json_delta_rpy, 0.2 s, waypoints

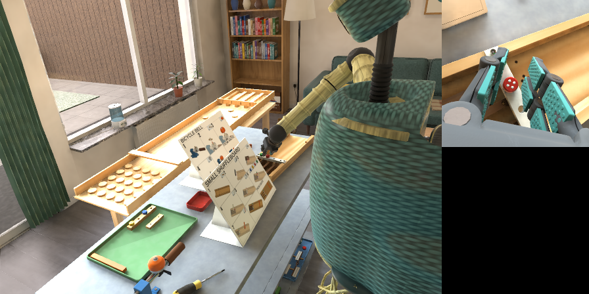R 669 -597 84, 50 -47 -73, -68 -74 1, 30. Base. Camera -88 845 928, 53 -72 -44, -82 -56 -8

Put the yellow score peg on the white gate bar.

{"arm": {"position": {"x": 1.7, "y": 2.2, "z": 28.4}, "rotation": {"roll": 0.2, "pitch": 0.2, "yaw": 0.3}, "grip": 0.31}}
